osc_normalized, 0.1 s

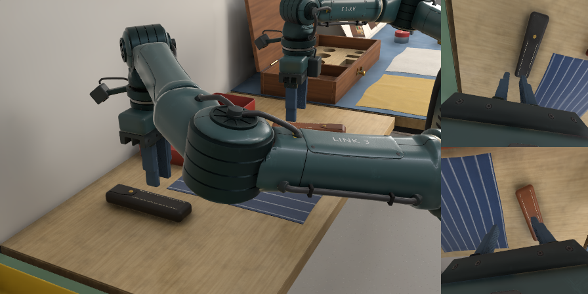R 446 -164 79, 0 2 -100, 11 -99 -1, 68. L 529 220 93, -1 0 -100, -1 -100 0, 22. Base. Camera 48 859 513, 45 -78 -43, -88 -48 -4

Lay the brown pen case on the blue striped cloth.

[-0.020, -0.067, -0.020, -0.002, -0.001, 0.078, -0.23, 0.000, 0.000, 0.000, 0.000, 0.000, 0.000, 0.61, 0.000, 0.000, 0.000]
